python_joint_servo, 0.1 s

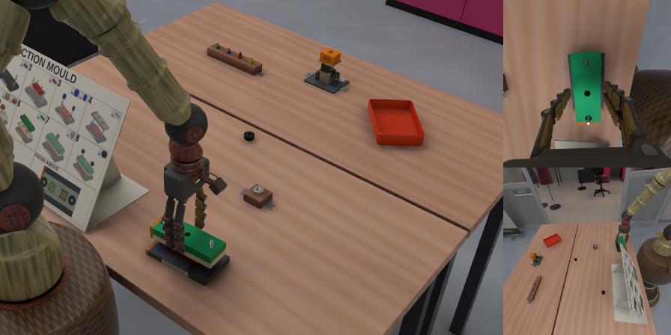R joints 11 -11 38 122 0 30 -119, 372 -63 82, 1 0 -100, -95 -32 -1, 71. Torso joints 236. Base. Camera -245 -981 1100, 52 60 -61, 78 -62 5
arm.servo_j([0.187, -0.195, 0.663, 2.135, 0.003, 0.526, -2.085])
arm.gripper.move(0.071)
torso.move(0.236)
base.move(0.000, 0.000, 0.000)

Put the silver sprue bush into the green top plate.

arm.servo_j([0.181, -0.220, 0.628, 2.135, 0.001, 0.588, -2.079])
arm.gripper.move(0.044)
